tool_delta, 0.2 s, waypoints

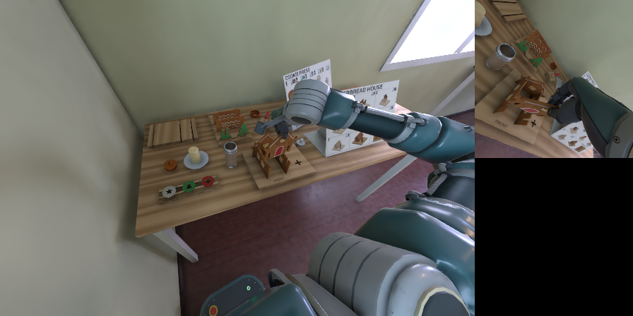R 154 356 419, 30 94 14, -31 -4 95, 1, tips 13 37 125, 22 52 125, 5 55 125, -10 40 66, -21 39 59. Base. Head -26 49. Camera 599, 0 75 66, 100 0 0

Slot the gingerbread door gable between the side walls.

R499493519501500504499t502519493i499490495m500492496r500500500l500500500 B500500500
